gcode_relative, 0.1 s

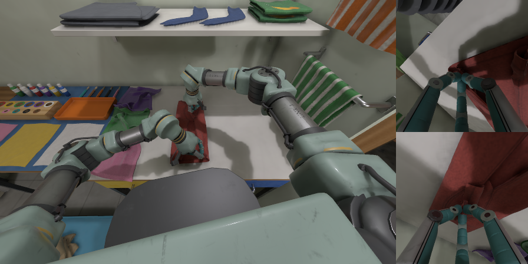R 662 -109 797, 27 -5 -96, 9 100 -3, 2, tips 0 -8 147, 8 5 148, -8 6 148. L 377 -86 783, -9 -49 -86, 17 85 -50, 1, tips 0 7 147, 8 -4 147, -8 -5 148. Base. Head -12 52. Camera 100 -16 1312, 60 -13 -79, -21 -98 0

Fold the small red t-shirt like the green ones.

T1 G91 G1 X0.2 Y0.4 Z-1.9 A0.1 B0.3 C0.0 S27.8
T2 G91 G1 X-0.1 Y2.0 Z-0.6 A-0.5 B0.1 C0.0 S26.1
